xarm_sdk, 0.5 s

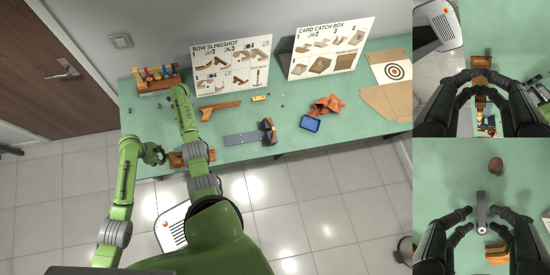R 612 -322 879, 0 1 -100, 61 -79 0, 30, tips 18 -23 147, 18 23 147, -18 23 147, -18 -23 147. L 422 -114 1002, -7 -25 -97, 96 -29 0, 0, tips 19 6 146, 18 -7 146, -18 -8 146, -18 5 146. Base. Camera 133 -204 2052, 25 -13 -96, -46 -89 0
right.set_servo_cartesian([611.8, -321.6, 879.2, -179.7, -0.2, 37.4])
right.set_gripper_position(202)
right.move_thumb(18.2, -22.9, 146.7)
right.move_index(18.4, 23.0, 146.8)
right.move_middle(-18.4, 23.3, 146.9)
right.move_ring(-18.4, -23.1, 146.9)
left.set_servo_cartesian([421.6, -113.9, 1001.6, 179.8, 14.8, 73.1])
left.set_gripper_position(0)
left.move_thumb(18.9, 5.7, 145.9)
left.move_index(18.4, -7.1, 146.0)
left.move_middle(-18.4, -8.4, 145.5)
left.move_ring(-18.4, 4.5, 146.0)
base.move(0.0, 0.0, 0.0)

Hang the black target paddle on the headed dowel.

right.set_servo_cartesian([612.6, -321.7, 865.4, -179.8, -0.3, 37.4])
right.set_gripper_position(199)
right.move_index(18.4, 22.6, 146.7)
right.move_ring(-18.4, -23.1, 146.8)
left.set_servo_cartesian([421.8, -114.2, 1001.5, 179.9, 14.8, 73.1])
left.move_thumb(18.9, 3.4, 144.9)
left.move_index(18.4, -3.3, 144.4)
left.move_middle(-18.4, -5.1, 144.2)
left.move_ring(-18.4, 0.8, 144.8)
